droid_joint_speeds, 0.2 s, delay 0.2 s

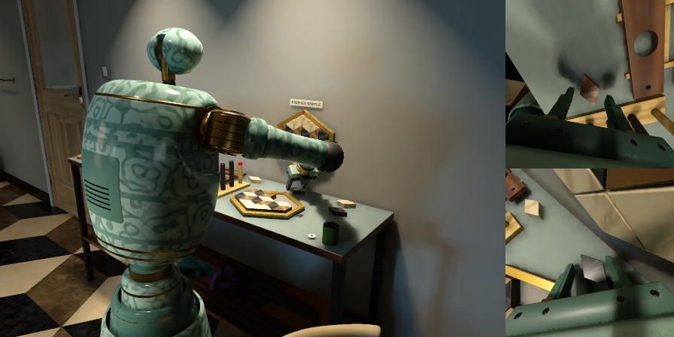R joints 83 30 -88 75 -107 49 -30, 649 -88 788, 32 51 -80, 84 -54 0, 56. L joints 100 55 -106 119 106 -90 -28, 440 239 812, 0 0 -100, 87 -50 0, 56. Torso joints 236. Base. Camera -583 -883 1305, 74 61 -29, 64 -77 0

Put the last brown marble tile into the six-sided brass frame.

[0.00, 0.00, 0.00, 0.00, 0.00, 0.00, -0.01, 0.75, 0.00, 0.00, 0.00, 0.00, 0.00, 0.00, 0.00, 0.49, 0.000, 0.000, 0.000, 0.00]
